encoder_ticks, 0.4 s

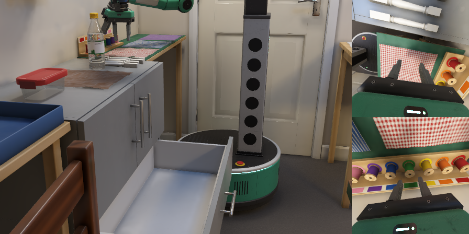R joints 31 -11 -46 72 -4 -79 42, 630 124 890, 47 6 -88, -11 99 0, 43. L joints 51 56 -83 110 60 -74 -33, 470 291 885, 0 1 -100, 100 1 0, 49. Torso joints 797. Base. Camera -172 2040 1127, 21 -92 -32, -98 -22 0
2396,1923,1522,2863,2007,1149,2525,43,2627,2687,1108,3295,2734,1204,1674,49,797,0,0,2048

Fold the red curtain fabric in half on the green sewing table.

2394,1923,1520,2858,2007,1156,2527,43,2597,2663,1092,3246,2705,1246,1667,49,836,0,0,2048
